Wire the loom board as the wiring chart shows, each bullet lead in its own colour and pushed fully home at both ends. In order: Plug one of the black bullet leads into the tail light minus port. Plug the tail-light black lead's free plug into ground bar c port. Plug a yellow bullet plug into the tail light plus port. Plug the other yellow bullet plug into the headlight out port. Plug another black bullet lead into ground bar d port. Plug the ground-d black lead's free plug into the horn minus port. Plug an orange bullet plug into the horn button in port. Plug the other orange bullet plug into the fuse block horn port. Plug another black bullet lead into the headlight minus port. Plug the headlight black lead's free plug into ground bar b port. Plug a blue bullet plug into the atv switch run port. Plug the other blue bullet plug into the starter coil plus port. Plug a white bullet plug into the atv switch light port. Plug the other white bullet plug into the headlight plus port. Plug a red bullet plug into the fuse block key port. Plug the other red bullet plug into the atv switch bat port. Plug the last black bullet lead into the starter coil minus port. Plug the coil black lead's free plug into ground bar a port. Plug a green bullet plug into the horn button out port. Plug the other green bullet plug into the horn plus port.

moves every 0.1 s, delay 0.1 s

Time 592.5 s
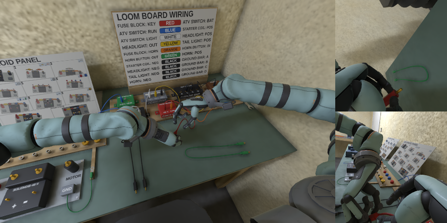C548 R518595321462578450410483541013t513522604i513557605m505536562e618556298 L514608316539571559417500556000t515471590i516453591m506462553e410568281 E484543

hold
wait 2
R499499498
L499498497
R499498498
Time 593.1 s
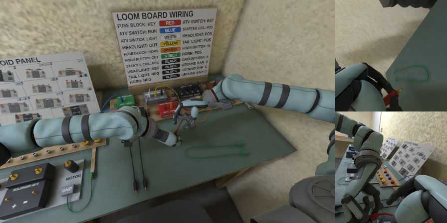C548 R518595321462578450410483541013t513522604i513557605m505536562e618556298 L514608316539571559417500556000t515471590i516453591m506462553e410568281 E484543

R499498498
hold
hold
R497503496506501500500
R495507493512502500500
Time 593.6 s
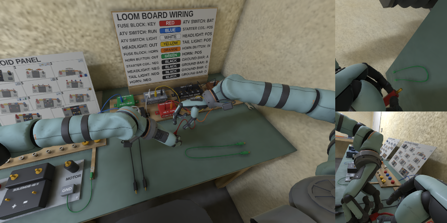C548 R518595320463578450410483541013t513522604i513557605m505536562e618556298 L514608316539571559417500556000t515471590i516453591m506462553e410568281 E484543

R494510491510502500500
R493511490506501500500e497503502
R493510492e496503504
R495508495
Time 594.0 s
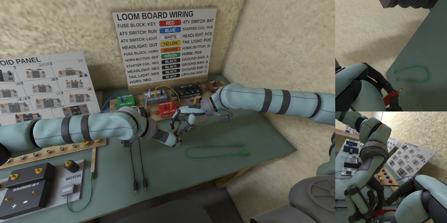C548 R515600318461584461411478540013t513522604i513557605m505536562e619556297 L514608316539571559417500556000t515471590i516453591m506462553e410568281 E484543

R497504496
Rm501500501
hold
R499499498
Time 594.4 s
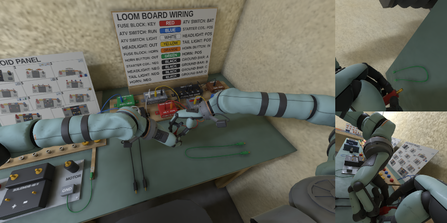C548 R514603317461584462411477540013t513522604i513557605m505536562e618557298 L514608316539571559417500556000t515471590i516453591m506462553e410568281 E484543

hold
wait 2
R499499497t500502500m499500501 L500499499
R499500497t500504500i500497500
R499500497
